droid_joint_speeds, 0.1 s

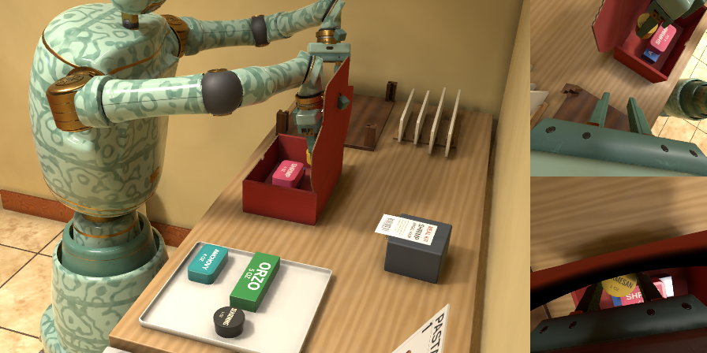R joints 115 -1 -101 73 121 -95 106, 576 52 101, 20 -1 -98, -6 -100 0, 55. L joints 89 57 -53 98 136 -115 5, 552 271 178, 13 -41 -90, -96 -29 0, 32. Torso joints 207. Base. Camera 830 -1368 832, -23 84 -49, 96 27 2

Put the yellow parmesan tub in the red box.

[-0.36, -0.11, -0.18, -0.14, -0.40, 0.26, 0.02, 0.59, -0.01, 0.01, 0.01, 0.00, 0.00, 0.00, -0.01, 0.71, 0.000, 0.000, 0.000, 0.00]
